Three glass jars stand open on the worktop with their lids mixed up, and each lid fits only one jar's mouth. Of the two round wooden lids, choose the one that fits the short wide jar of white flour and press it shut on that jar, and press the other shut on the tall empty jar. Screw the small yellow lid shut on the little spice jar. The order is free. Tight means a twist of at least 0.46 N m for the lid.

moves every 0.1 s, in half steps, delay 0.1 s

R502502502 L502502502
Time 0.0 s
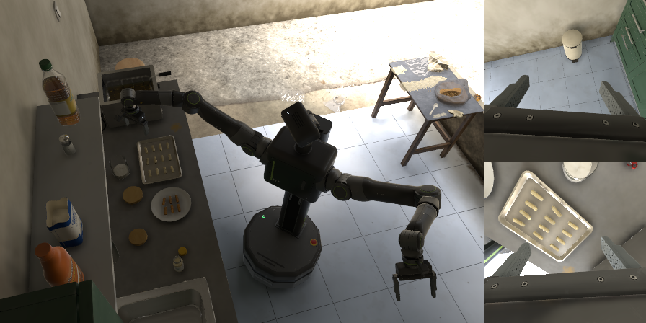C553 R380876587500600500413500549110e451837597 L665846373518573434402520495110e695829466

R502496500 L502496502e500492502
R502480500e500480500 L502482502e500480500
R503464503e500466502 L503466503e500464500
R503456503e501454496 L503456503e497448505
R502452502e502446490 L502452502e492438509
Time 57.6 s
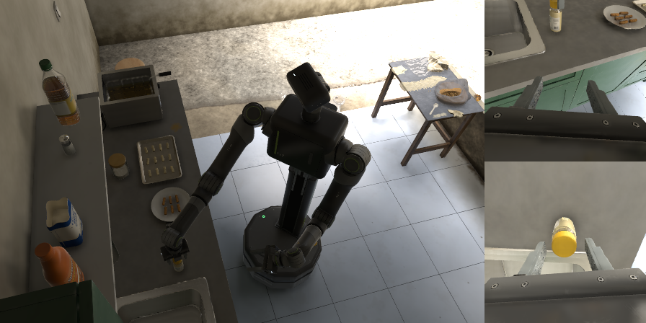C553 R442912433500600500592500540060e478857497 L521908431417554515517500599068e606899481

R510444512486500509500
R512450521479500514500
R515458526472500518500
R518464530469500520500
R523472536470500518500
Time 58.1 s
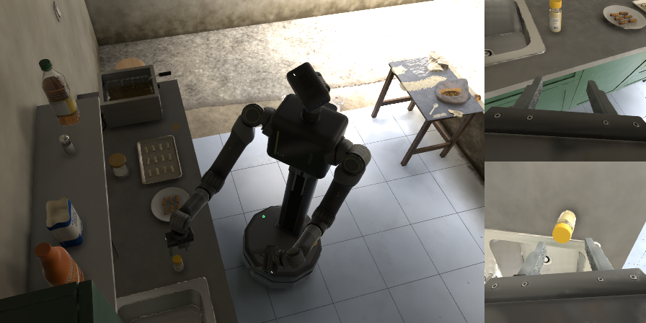C553 R446899438486597478590522538060e480875512 L521908431417554515517500598068e606899481

R525482536472500517500
R522492531481500512500
R516498522491500506500
R508502510
hold
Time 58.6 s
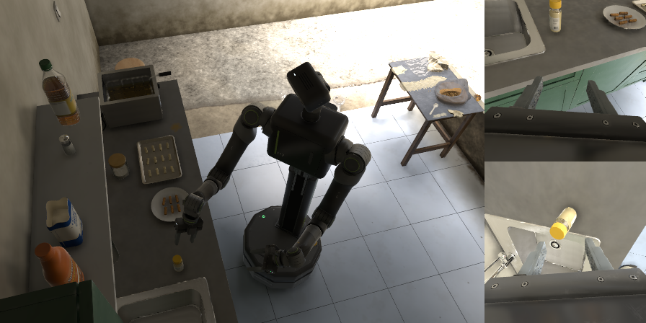C553 R450896445477590464587536534060e485885523 L521908431417554515517500599068e606899481

R502502502500500500500
hold
hold
hold
hold
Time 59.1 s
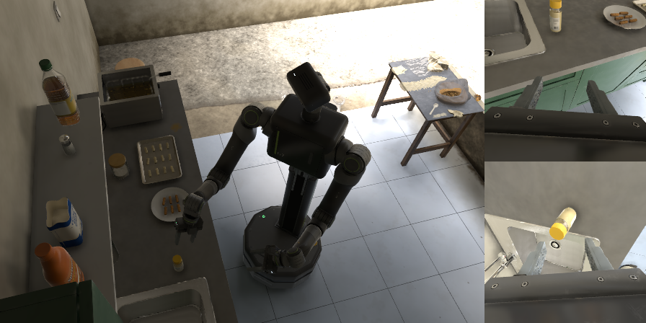C553 R450896445477590464587536534060e485885523 L521908431417554515517500599068e606899481

hold
hold
hold
hold
hold
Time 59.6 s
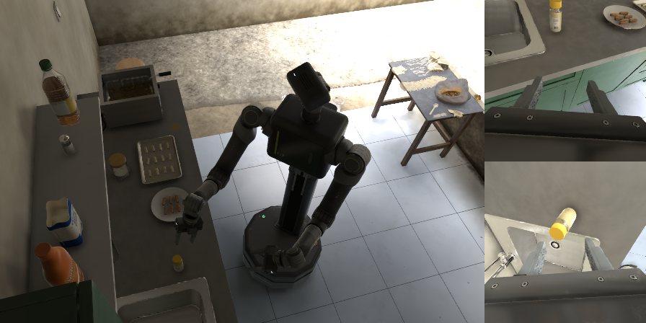C553 R450896445477590464587536534060e485885523 L521908431417554515517500599068e606899481

done
